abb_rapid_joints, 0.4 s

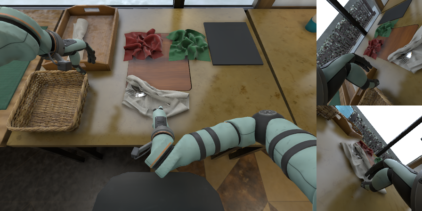R joints 55 23 -86 122 39 -140 149, 379 1 24, 36 0 -93, 93 1 36, 16, tips 13 25 105, 18 54 105, 4 54 106. L joints 55 75 -40 125 84 -81 67, 495 221 173, 0 0 -100, -94 33 0, 34, tips 13 -16 104, 18 -63 105, 3 -62 105. Torso joints 193. Base. Head 0 52. Camera 162 1 543, 46 0 -89, 0 -100 0
T_ROB_R: MoveAbsJ [55.3,23.0,-86.4,122.3,38.9,-139.5,149.2], vmax, fine, tool0;
T_ROB_R: g_MoveTo 16.4;
T_ROB_R: Set_thumb [12.9,24.9,104.6];
T_ROB_R: Set_index [17.7,53.9,105.2];
T_ROB_R: Set_middle [3.6,54.1,105.6];
T_ROB_L: MoveAbsJ [55.3,74.9,-39.6,125.0,83.8,-80.5,66.9], vmax, fine, tool0;
T_ROB_L: g_MoveTo 33.8;
T_ROB_L: Set_thumb [12.7,-16.2,104.1];
T_ROB_L: Set_index [17.7,-62.7,105.1];
T_ROB_L: Set_middle [3.4,-62.5,105.3];
Set_torso [193.4];
Set_base [0.0,0.0,0.0];
Set_head [0.0,51.5];

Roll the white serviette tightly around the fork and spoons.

T_ROB_R: MoveAbsJ [49.9,22.4,-79.0,126.3,42.9,-142.4,143.2], vmax, fine, tool0;
T_ROB_R: g_MoveTo 16.8;
T_ROB_R: Set_thumb [12.8,25.2,104.5];
T_ROB_R: Set_index [17.7,53.8,105.2];
T_ROB_R: Set_middle [3.2,53.6,105.4];
T_ROB_L: MoveAbsJ [55.4,74.9,-39.6,125.0,83.8,-80.5,66.9], vmax, fine, tool0;
T_ROB_L: g_MoveTo 33.5;
T_ROB_L: Set_thumb [12.6,-16.5,104.3];
T_ROB_L: Set_index [17.7,-63.3,105.4];
T_ROB_L: Set_middle [3.4,-62.4,105.4];
Set_base [-0.1,-0.2,0.0];
